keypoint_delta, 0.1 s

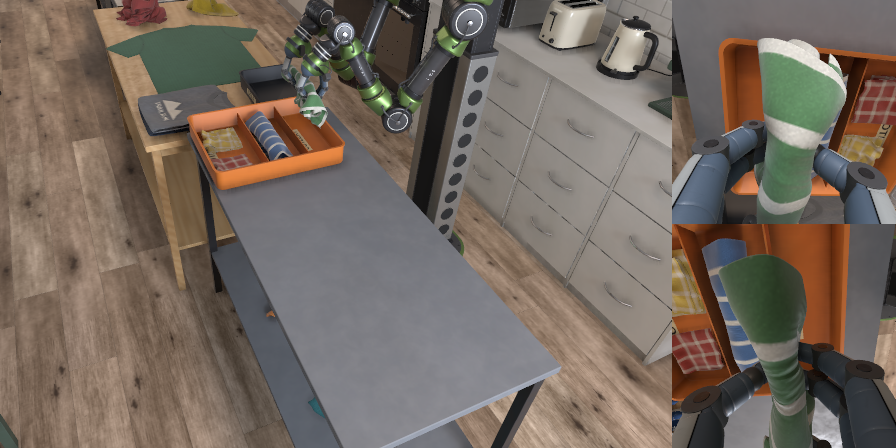R -87 852 1711, -2 99 -11, 92 6 39, 5, tips 0 -12 143, 12 13 145, -12 8 144. L -36 851 1601, -10 99 5, -90 -6 -44, 4, tips 0 11 143, 12 -6 144, -12 -13 145. Base. Camera 1083, 4 65 76, 100 -5 0

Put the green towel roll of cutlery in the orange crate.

R500500500505499502496499499t500521489i500482492m500488495 L500500501503500501495500497t500481489i500511494m500518493 B500486500
